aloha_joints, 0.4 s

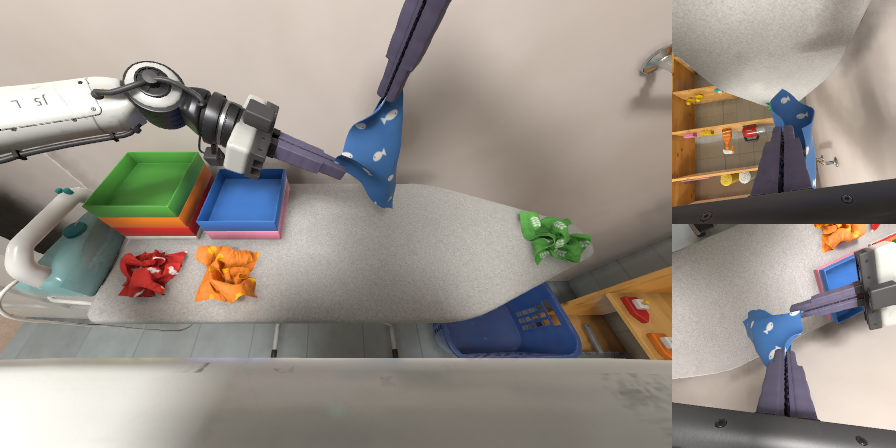R joints 146 26 -115 97 -49 75 92, 446 -70 1213, 25 16 -96, 49 83 27, 2. L joints 96 50 -100 108 -37 38 -61, 444 -2 1080, 0 -89 -46, 100 0 0, 2. Torso joints 386. Base. Head 0 55. Camera 142 0 1344, 57 0 -82, 0 -100 0
[1.679, 0.873, -1.738, 1.876, -0.639, 0.662, -1.066, 0.01, 2.542, 0.460, -2.001, 1.686, -0.861, 1.315, 1.603, 0.01, 0.386, 0.000, 0.000, 0.000, 0.001, 0.959]

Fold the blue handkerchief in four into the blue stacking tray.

[1.832, 0.851, -1.792, 1.867, -0.702, 0.752, -0.919, 0.00, 2.506, 0.622, -2.027, 1.745, -0.793, 1.194, 1.675, 0.00, 0.385, 0.000, 0.000, 0.000, -0.001, 0.958]
